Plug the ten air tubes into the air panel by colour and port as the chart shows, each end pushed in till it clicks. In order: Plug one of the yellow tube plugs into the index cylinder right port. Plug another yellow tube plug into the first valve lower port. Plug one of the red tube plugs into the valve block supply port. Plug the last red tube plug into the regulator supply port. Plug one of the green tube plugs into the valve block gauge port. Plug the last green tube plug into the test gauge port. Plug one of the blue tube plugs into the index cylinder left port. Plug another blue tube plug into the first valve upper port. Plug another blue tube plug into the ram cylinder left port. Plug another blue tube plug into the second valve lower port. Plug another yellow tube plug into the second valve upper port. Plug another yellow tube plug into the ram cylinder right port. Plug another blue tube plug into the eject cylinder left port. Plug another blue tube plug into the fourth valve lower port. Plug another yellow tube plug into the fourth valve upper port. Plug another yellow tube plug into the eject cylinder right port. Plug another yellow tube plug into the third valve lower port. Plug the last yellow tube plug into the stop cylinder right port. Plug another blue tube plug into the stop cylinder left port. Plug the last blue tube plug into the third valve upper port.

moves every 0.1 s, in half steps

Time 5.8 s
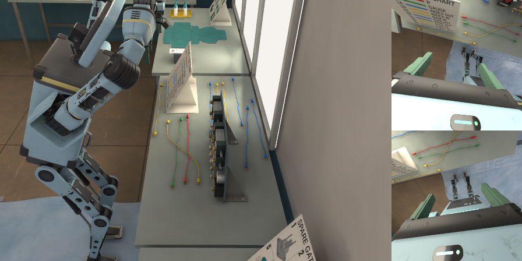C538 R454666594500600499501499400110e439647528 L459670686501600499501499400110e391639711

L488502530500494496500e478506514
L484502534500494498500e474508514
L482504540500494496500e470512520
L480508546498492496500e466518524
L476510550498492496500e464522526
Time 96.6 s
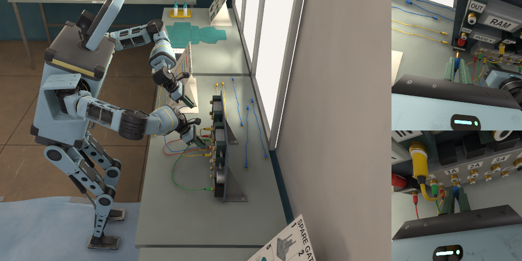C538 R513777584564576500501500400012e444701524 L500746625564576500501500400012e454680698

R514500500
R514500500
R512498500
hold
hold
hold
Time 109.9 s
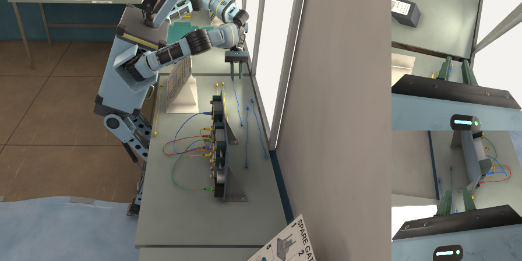C538 R553717643500576435400500499026e506660619 L567723787499577564600500501026e505671796

hold
hold
hold
R504518508 L500518500
R514540520 L502540500
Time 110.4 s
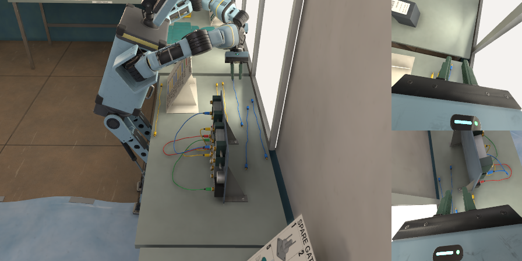C538 R554720644500577436400500499026e507661620 L567725787499577564600500501026e505671797

R520562530 L502560502
R522574534 L500570500
R524584538 L500578500e510534500
R526588540e528552552 L500582500e512536498
R526590542 L500586500e514538494
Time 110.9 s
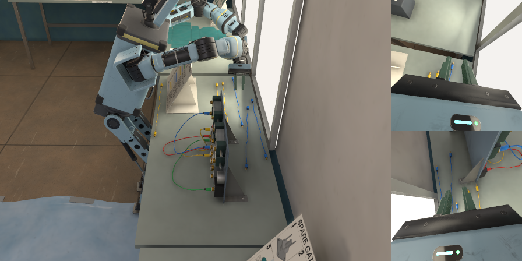C538 R560741654500576435400499499026e514673631 L567745787499577564600500501026e508681797

R526586542 L502584498
R526592540 L500586498
R526588540500500498500 L500582498
R524590540 L500584500
R524588538e500574564 L500584500e510544484
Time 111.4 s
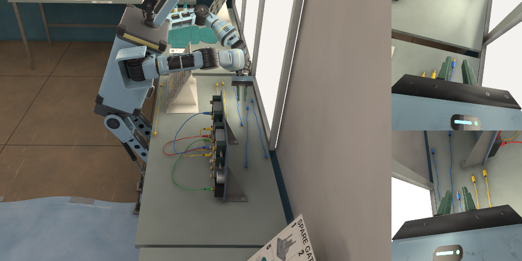C538 R567766666500576435400500500026e519693647 L567768787499577564600500502026e512693795

R520588524e496570554 L500580500e510542482
R514584508e494572530 L502572498
R506574492502500500500e496564508 L500562498e504548492
R502556486e496544498 L500546498e502544500
R500536488 L500532502
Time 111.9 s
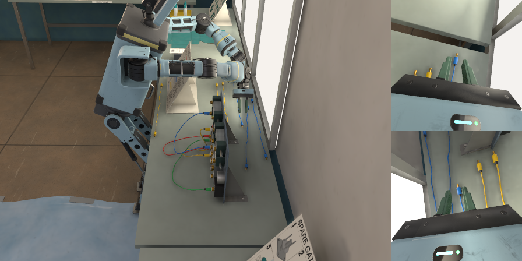C538 R570784666500577436400500500026e517710654 L567784787499577564600500502026e513705792

R500524494 L500522502
L500508500
R500504500
hold
hold
L500500500
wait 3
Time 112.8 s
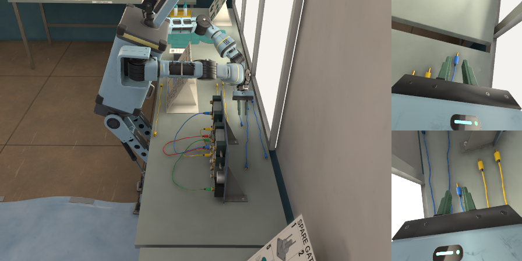C538 R570787666500577436400500499026e517712654 L567787787499577564600500502026e513707791

R498518492 L502518508502500500500
R498538486498502500500 L504536514
R498548484e492544500 L502546516
R500546488 L504542514
R498538490 L502538510
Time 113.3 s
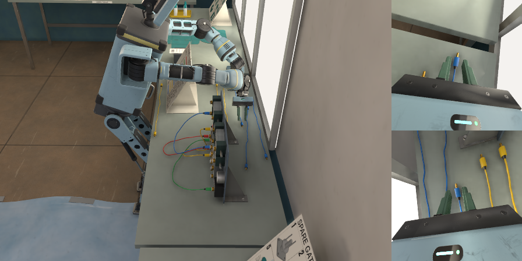C538 R569796663500576436400500500026e516720654 L568796790499576565600500502026e513713790

R498530496 L502528506
R500520498 L500518502
R500512500 L500512500
hold
R500502500
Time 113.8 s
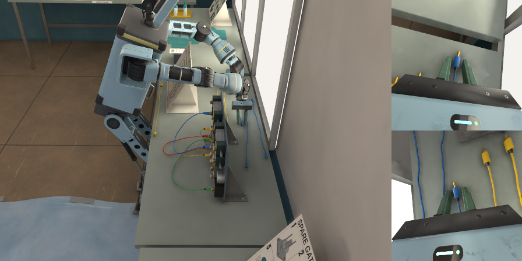C538 R569801662500576436400500500026e514724656 L568800791499576565600500502026e513716789

hold
R500502500500500500474 L500502500500500500474
hold
hold
hold
hold
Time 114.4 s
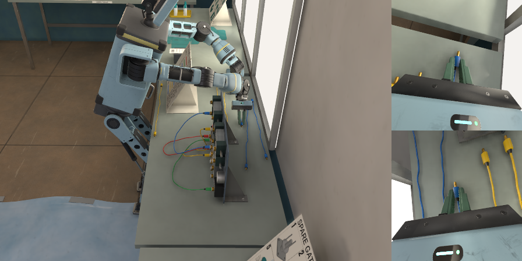C538 R569801662500576435400500500012e514724656 L568800790499576565600500502012e513716789

hold
R502480504 L502480496
R502456508500498498500 L502456492500502500500
R498428514500492500500 L500430486500508500500e498444522
R490418522500486500500 L494422482500518500500e496434528
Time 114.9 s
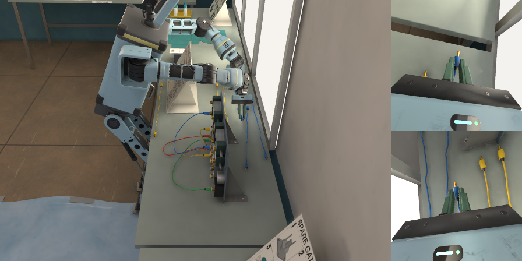C538 R569792664502576435400500497012e517716652 L568792789501576565600500499012e513710791

R486412528500476500500 L492422480500526500500e492436532
R482416530500468502500 L490432478500532502500e488442532
R482418532500466500500e504420476 L490438478500536502500
R482418532500464500500 L492438478500536500500
R480416532500464500500 L490436476500536500500
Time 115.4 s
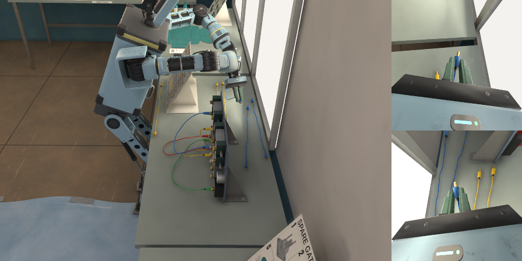C538 R564767673523576440406501465012e519695644 L566771782523576561594500465012e510694800

R480418530500464502500 L490436472500536500500
R480422526498464502500e490436484 L492436468500536500500
R480426522498466500500e486436480 L492436462500536502500
R480428514500466500500e484438472 L490436454500536502500
R480430510500464500500 L490436448500536500500
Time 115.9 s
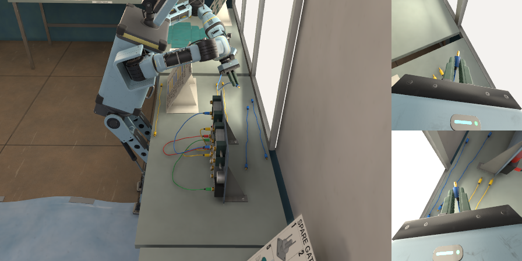C538 R558746679542576450423500436012e516677638 L563753772542576549576500435012e504682806

R480436502500464500500 L488438442500536500500
R480436498500464500500e490476474 L490436436500536500500e488458494
R480440492500464500500e476456446 L490436428500536500500e492458486
R480444484500464500500e470452440 L488438420500536502500e494462484
R480442478500464500500e466458434 L490434414498536500500e498462476
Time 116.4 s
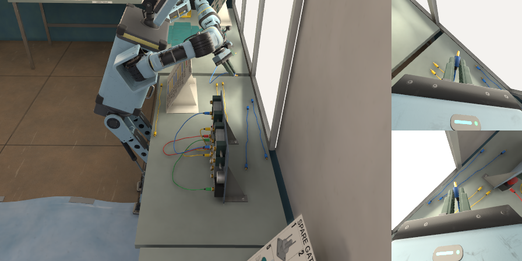C538 R552729677556576467449500414012e510665624 L560735752556576532550500413012e502672804

R478456472500466502500e468476426 L488442412500534502500e502470472
R478452468500466500500e462478420 L490438408500534500500e502468466
R478456466500464500500e458484418 L488442406500534500500e502468464
R478456464500464500500 L488442408500534500500e502472464
R478456464500466500500 L488440410500534500500e500472464
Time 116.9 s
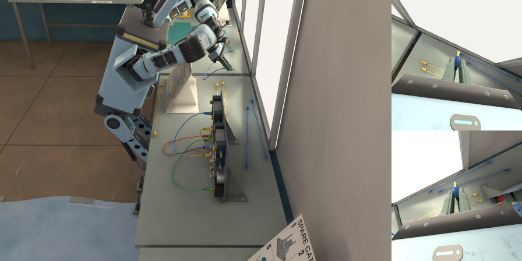C538 R546717668564576488481500402012e499660602 L557719728563576513520501402012e502663795

R480462468500470502500 L488448420498530500500e500478468
R482466474500474500500 L490456432498524500500e500482472
R486476482500480500500 L494468450500518500500
R492482488500486500500 L496476464500514500500
R496490494 L498488482500508500500
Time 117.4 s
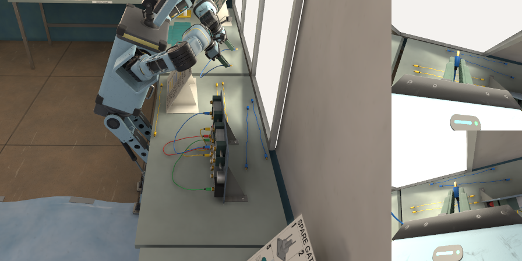C538 R543710662565576500500500400012e489661587 L554710713564577501502500400012e502659788

R498498498498498500500
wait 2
L500500500
hold
B499498500
B495495500
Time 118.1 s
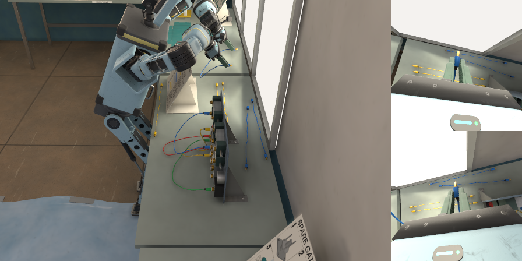C538 R542710662565576500501499400012e489661587 L554710712564576500500500400012e502659787

B491490500
B488486500
B485481500
B482478500
B479475500
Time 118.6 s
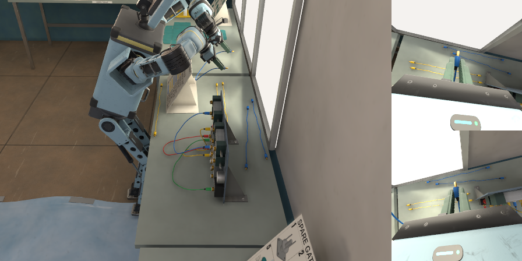C538 R536710655565576500501499400012e482661579 L549710705564576500500500400012e495659779

B476472500
B473469500
B472467500
B471465500
B469464500
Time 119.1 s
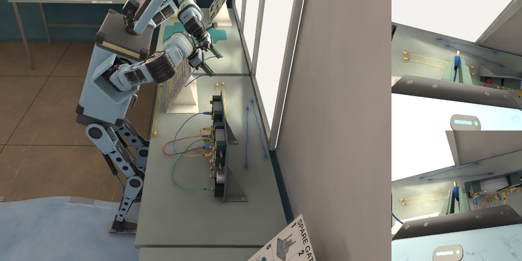C538 R522710638565576500501500400012e468661561 L535709689565576500500500400012e481659761

B468463499
B468462499
B468462500
B468462500
B469463500
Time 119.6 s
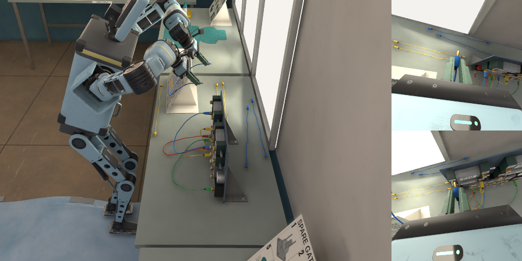C538 R503710615565576500501500400012e450661540 L516710666564576500500500400012e464659741

B471465500
B472467500
B474469500
B476471500
B478474500
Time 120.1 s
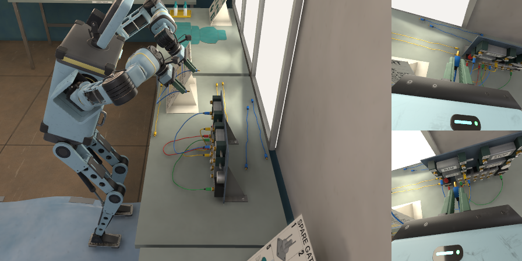C538 R489710597565576500501500400012e435661522 L501709648565576500500500400012e449659723

B481478500
B484482500
B488485500
B491489500
B494493500
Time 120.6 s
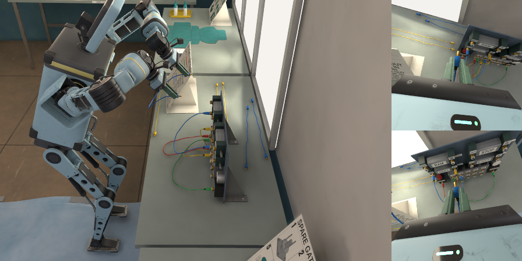C538 R481710588565576500501500400012e427661513 L493709639565576500500500400012e441659713

hold
hold
hold
hold
R500500498
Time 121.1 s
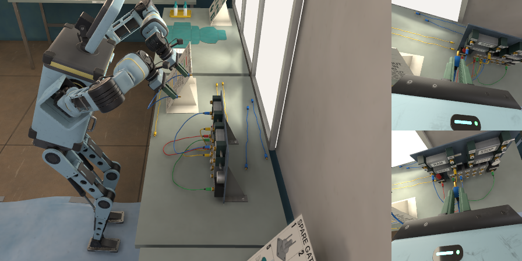C538 R480710587565576500501500400012e427661512 L492710638564576500500500400012e441659713

hold
hold
hold
hold
R500522494 L502506494
R500546488 L506514488
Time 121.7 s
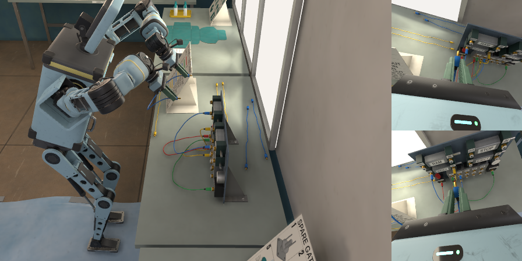C538 R480713586565576500501500400012e427662512 L492710637564576500500500400012e441659712

R502568480 L510522480
R504584478e510542482 L510526476
R502596474e508544482 L510530472
R502598474 L512530472
R502600474 L512532472
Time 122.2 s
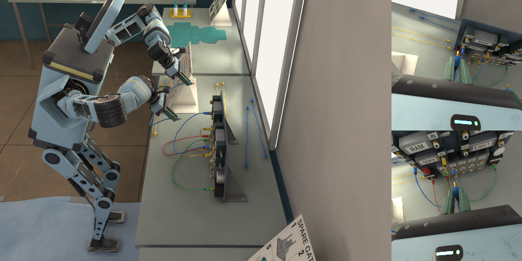C538 R481737580565576501501500400012e430674507 L496718630564577500500500400012e445662705

R502602474 L512532472
R508602474e510554490 L514532472e508508484
R516598478e512548498 L512532472e512514468
R530594484e518550506 L514530474e514518466
R544592490e524552516 L516534476
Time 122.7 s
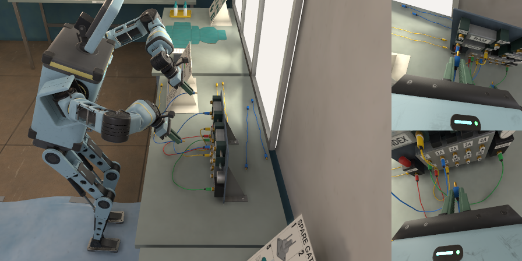C538 R486764575565576501501500400012e433689505 L499727623564577501501500400012e448667697

R558588494500500502500e528546522 L518536482
R564580498e530542528 L522534486
R562572500e528540530 L522532492
R558568500e524540528 L522530498
R550556500e522532528 L520524500
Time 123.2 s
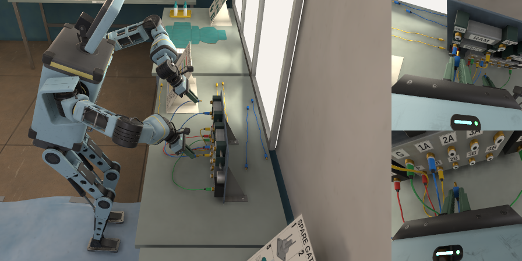C538 R502785574564577501501500400012e441701513 L505735620564576500500500400012e451673692

R538544500 L516520500
R524528500 L510512500
R516516500 L506506500
hold
R502502500
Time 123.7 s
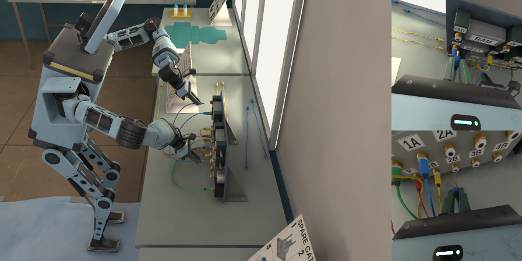C538 R507791574564577501501500400012e443705516 L507738620564576500500500400012e452676692

hold
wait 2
R510498496
R522496490
R524494492
R520496494
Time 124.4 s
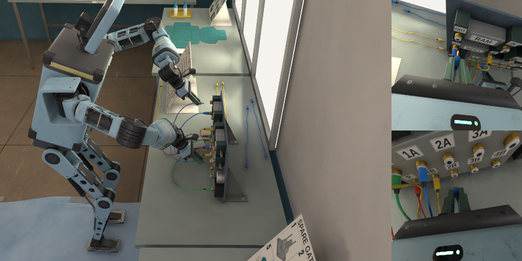C538 R510790573564577501501500400012e444705517 L507738620564576500500500400012e452675692

R516498498
R512500500
R510500500
R512500500e506494510
R516500500
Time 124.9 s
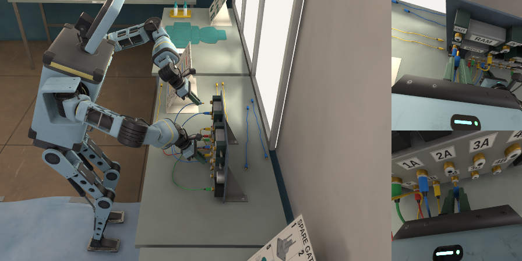C538 R514790573564577501501500400012e445705518 L507738620564576500500500400012e452675692

R516498500
R514498502
hold
hold
R520496500500500494500
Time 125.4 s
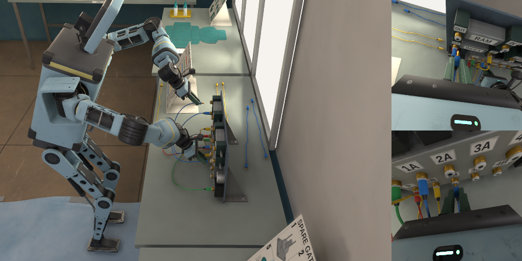C538 R515790572563578500500500400012e445704519 L507738620565576500500500400012e452675692

R530494498500498492500
R534492498500498492500
R540490498500500492500
R544488498
R548486496500500488500
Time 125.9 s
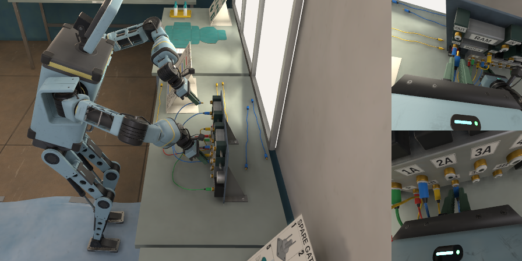C538 R516790572563578500501500400012e446704520 L506738620565576500500500400012e452675692

R548486496
R538488496
R520494498500500492500
R504500498500502496500e498500498
R500502500
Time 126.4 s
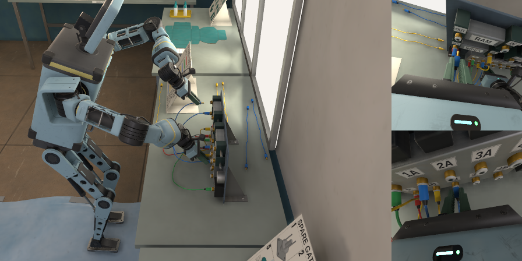C538 R517790572564577501501500400012e445704520 L507738620564576500501500400012e452675692

R500502500
hold
hold
hold
L512500504
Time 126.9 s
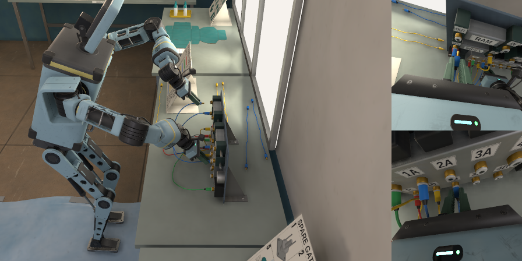C538 R517790572565576501500500400012e445705520 L508738620564576500500500400012e452675692

L520498506
L522498508
L518498504
L516500502
L512500500
